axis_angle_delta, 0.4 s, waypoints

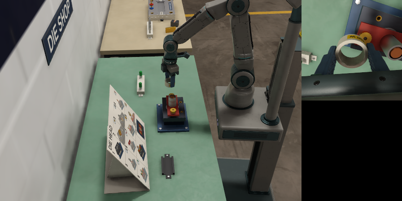R 423 -1 172, 1 -1 -100, -45 89 -1, 51. Base. Camera 365 1414 1155, 9 -78 -62, -100 -9 -3

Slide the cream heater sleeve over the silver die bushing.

position: -1.6 8.1 0.7; rotation: 0.01 0.01 1.00 31.9; gripper: 4.1
